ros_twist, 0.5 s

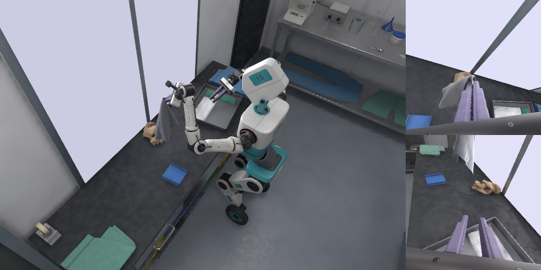R 446 -39 222, 32 76 -57, 92 -39 0, 26. L 503 370 496, 65 -13 -75, 30 -86 42, 2. Base. Camera -290 1231 1639, 33 -53 -78, -81 -58 6

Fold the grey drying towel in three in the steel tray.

right_twist: {linear: {x: 0.000, y: 0.000, z: 0.000}, angular: {x: 0.00, y: 0.00, z: 0.00}}
right_gripper: {position: 0.026}
left_twist: {linear: {x: -0.008, y: -0.093, z: -0.013}, angular: {x: -0.31, y: 0.22, z: 0.39}}
left_gripper: {position: 0.002}
cmd_vel: {linear: {x: 0.000, y: 0.000}, angular: {z: 0.000}}
